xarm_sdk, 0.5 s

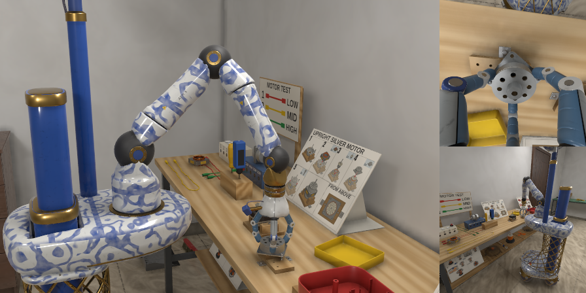R 418 -169 55, 0 2 -100, 44 90 2, 68, tips 0 -39 146, 37 22 147, -38 22 147. Base. Camera -176 -1250 656, 36 90 -25, 93 -37 0
arm.set_servo_cartesian([418.3, -169.1, 54.5, 179.1, -0.6, 153.9])
arm.set_gripper_position(409)
arm.move_thumb(0.0, -39.1, 146.3)
arm.move_index(37.2, 21.8, 146.8)
arm.move_middle(-38.3, 22.4, 146.8)
base.move(0.0, 0.0, 0.0)

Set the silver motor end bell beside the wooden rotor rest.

arm.set_servo_cartesian([418.4, -169.0, 56.4, 179.1, -0.7, 153.9])
arm.set_gripper_position(515)
arm.move_thumb(0.0, -50.1, 146.3)
arm.move_index(43.4, 25.7, 146.8)
arm.move_middle(-44.4, 26.4, 146.8)
